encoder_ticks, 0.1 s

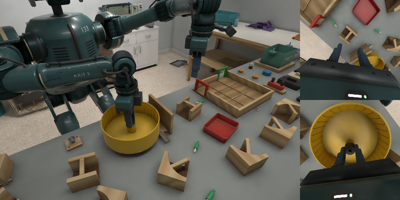R joints 94 10 -90 73 93 -92 -157, 510 -2 79, 1 0 -100, -66 76 -1, 27. L joints 114 29 -104 57 -72 100 -124, 579 244 210, 0 0 -100, 48 -88 0, 48. Torso joints 259. Base. Camera 880 -225 477, -61 52 -59, 66 75 -2
3117,2159,1026,2884,3108,1003,259,27,3341,2379,867,2700,1233,3182,638,48,259,0,0,2048

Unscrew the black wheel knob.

3115,2152,1028,2876,3103,997,179,21,3341,2379,867,2699,1233,3182,637,48,259,0,0,2048
